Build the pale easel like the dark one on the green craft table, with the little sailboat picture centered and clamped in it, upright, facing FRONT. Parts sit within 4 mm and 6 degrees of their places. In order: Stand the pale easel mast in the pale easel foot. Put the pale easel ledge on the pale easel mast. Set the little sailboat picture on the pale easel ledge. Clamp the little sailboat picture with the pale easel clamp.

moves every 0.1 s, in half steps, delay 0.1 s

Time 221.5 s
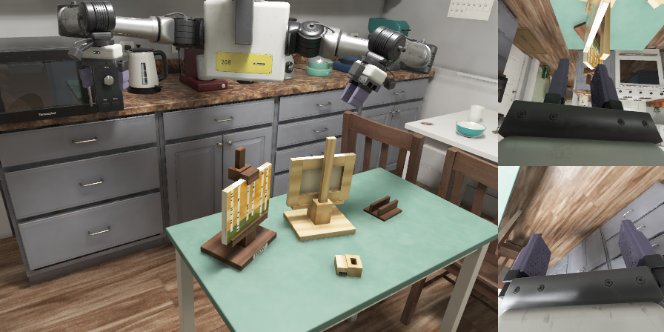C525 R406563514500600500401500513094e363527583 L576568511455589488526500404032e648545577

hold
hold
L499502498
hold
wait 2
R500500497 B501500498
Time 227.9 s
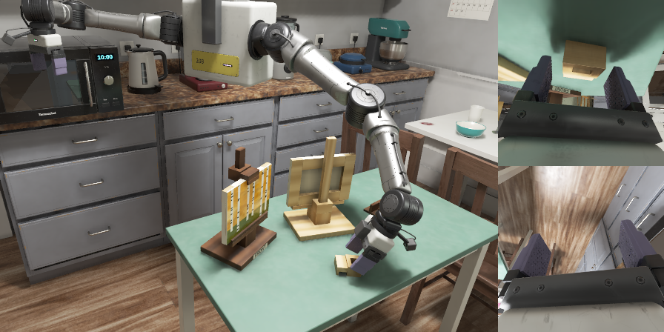C525 R349563555500600500415500553094e339527636 L575653444455589505490500401072e586571512

hold
L500502500
hold
hold
hold
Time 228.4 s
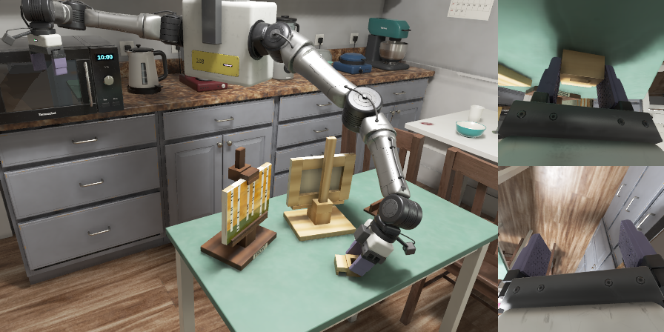C525 R349563555500600500415500553094e339527636 L575654444455589505490500401049e586572512

hold
L500462500499506498500
L500422503498514497500
L504394505498524497500
L502388509499534496500
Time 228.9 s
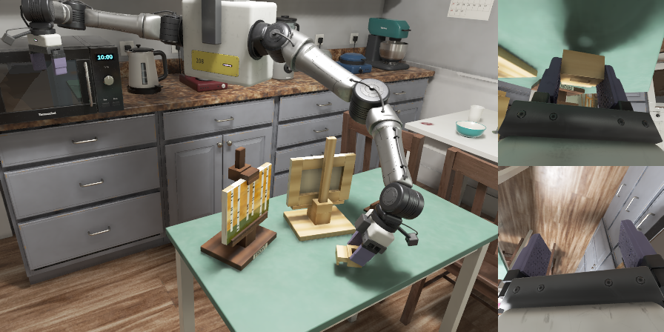C525 R349563555500600500415500553094e339527636 L575641444457590507481499402049e593562514

L497386515499538496500
L495386519499538496500
L496388524499538496500
L495388529500540497500
L491392537502540499500
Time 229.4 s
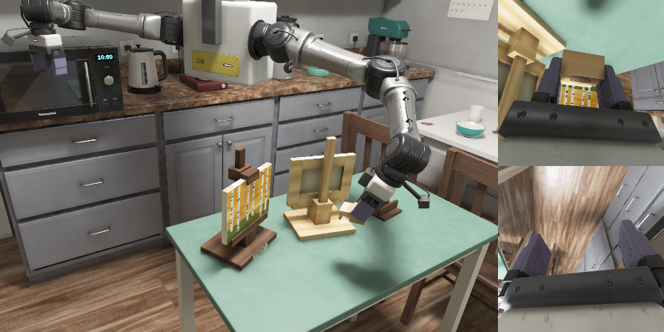C525 R349563555500600500415500553094e339527636 L573608450467592521445499416049e601547518

L489394544503538500500
L487398551503538500500
L484400558503538500500
L482408568504538502500
L479414574505538504500
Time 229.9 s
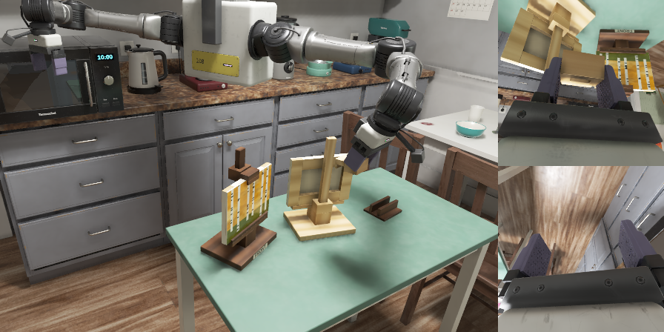C525 R349563555500600500415500553094e339527636 L570585463475592531422501437049e608535526

L477424584505540504500e525468539
L473436592505540504500e524472540
L472460601506538505500
L471486599509536505500
L480524569508526504500
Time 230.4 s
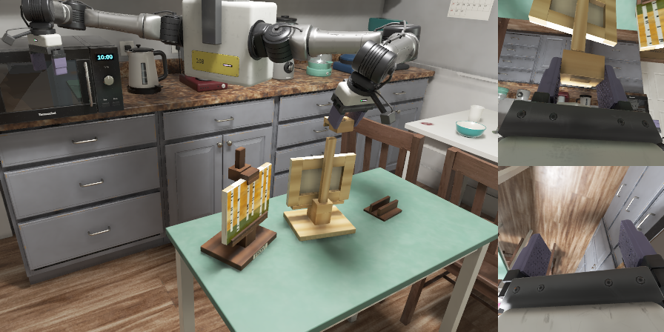C525 R349563556500600500415500553094e339527636 L563573489486589543405500469049e614527537

L489552534505516504500
L497544510
hold
hold
hold
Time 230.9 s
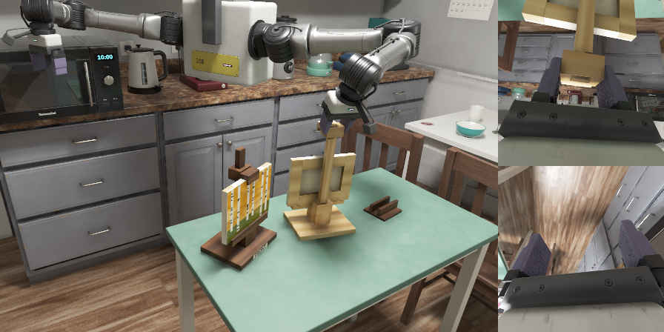C525 R349563555500600500415500553094e339527636 L562579492487589545404499473049e614526537

L500502500
L500506500
L500508500
L500510500
L500516500
L500524500
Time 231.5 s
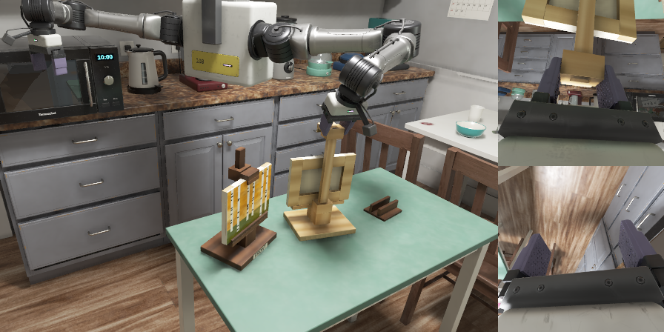C525 R349563555500600500415500553094e339527636 L562581492487589545404499473049e614527537

L500546500
L500566500
L500574500
L500568500
L500550500
